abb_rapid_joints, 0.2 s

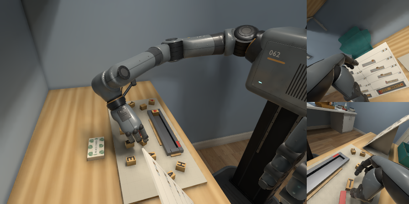R joints 62 52 -56 73 114 -86 -55, 578 -196 60, -30 -7 -95, 0 100 -8, 21, tips 16 20 123, 26 73 125, 6 44 75, -13 40 67. L joints 60 71 -27 122 71 -97 55, 558 211 340, 0 0 -100, -100 0 0, 96, tips 17 13 122, 29 -106 123, 6 -107 125, -18 -107 121. Torso joints 595. Base. Camera 794 233 509, -45 -72 -53, -86 51 4
T_ROB_R: MoveAbsJ [61.7,51.9,-55.7,72.7,114.0,-86.3,-54.7], vmax, fine, tool0;
T_ROB_R: g_MoveTo 21.4;
T_ROB_R: Set_thumb [16.5,20.4,123.2];
T_ROB_R: Set_index [25.9,72.6,124.7];
T_ROB_R: Set_middle [5.6,44.0,74.8];
T_ROB_R: Set_ring [-13.1,40.5,66.5];
T_ROB_L: MoveAbsJ [60.2,71.2,-27.3,121.6,70.7,-96.5,55.4], vmax, fine, tool0;
T_ROB_L: g_MoveTo 96.0;
T_ROB_L: Set_thumb [16.9,12.7,121.9];
T_ROB_L: Set_index [29.1,-106.0,123.5];
T_ROB_L: Set_middle [5.6,-106.9,124.6];
T_ROB_L: Set_ring [-18.0,-107.0,121.0];
Set_torso [595.2];
Set_base [0.0,0.0,0.0];

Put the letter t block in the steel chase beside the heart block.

T_ROB_R: MoveAbsJ [61.5,51.9,-55.7,73.0,113.7,-85.9,-55.0], vmax, fine, tool0;
T_ROB_R: g_MoveTo 21.7;
T_ROB_R: Set_thumb [16.6,20.4,123.2];
T_ROB_R: Set_index [25.4,71.8,124.7];
T_ROB_R: Set_middle [5.6,43.6,74.3];
T_ROB_R: Set_ring [-13.3,40.5,66.2];
T_ROB_L: MoveAbsJ [60.1,71.2,-27.2,121.6,70.8,-96.5,55.3], vmax, fine, tool0;
